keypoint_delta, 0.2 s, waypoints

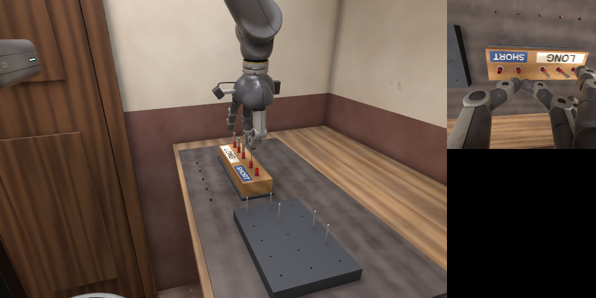R 65 255 648, -3 99 12, -25 -12 96, 0, tips 0 -12 175, 30 98 175, 0 9 177, -30 99 175. Camera 397, -1 40 92, 100 3 0

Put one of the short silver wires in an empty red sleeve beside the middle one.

R501529502502500496500499504t500505498i500500500m500493498r500500500
